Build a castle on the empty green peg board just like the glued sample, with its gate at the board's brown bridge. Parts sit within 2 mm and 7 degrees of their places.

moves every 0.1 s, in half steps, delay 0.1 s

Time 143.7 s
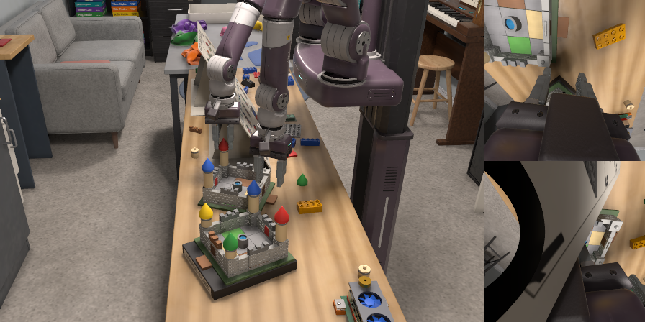C529 R487663564500600499600500496030e517560606 L519668522501600500592500461047e528541532

R500500500
hold
hold
R502500501500500500513
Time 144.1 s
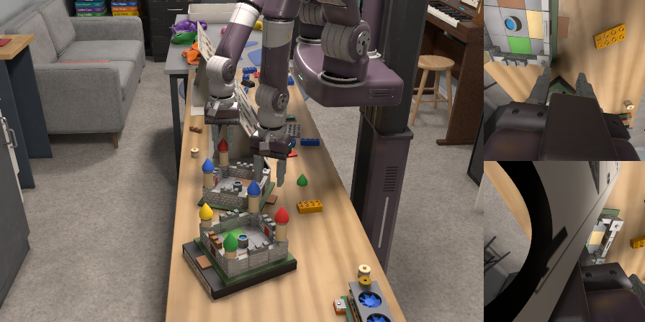C529 R486663563500600499600500496030e517560606 L519668522501600500592500461047e528541532

hold
R502498501
hold
R503494502
R503476502
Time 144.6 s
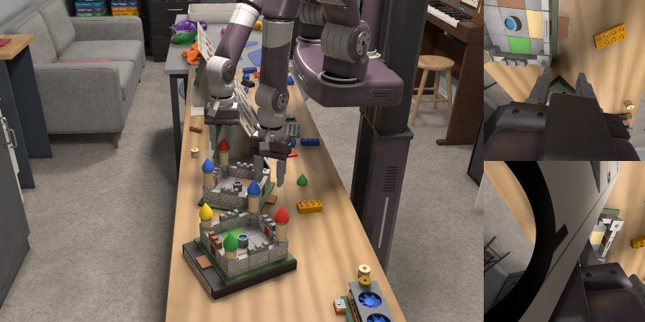C529 R486663563501600499600499496043e517561606 L519668522501600500592500461047e528541532

R506454502500498500491
R518424503502494501500
R534402506502488501500
R546392515500480500500
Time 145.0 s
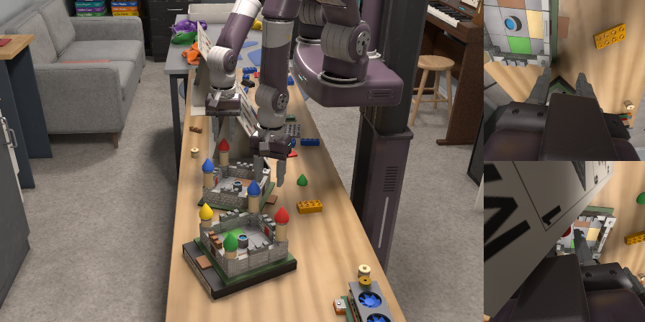C529 R488654563500600500600500498034e519553608 L519668522501600500592500461047e528541532

R551392529501474498500
R542390540498472496500
R529394550498474493500
R512412563499474492500
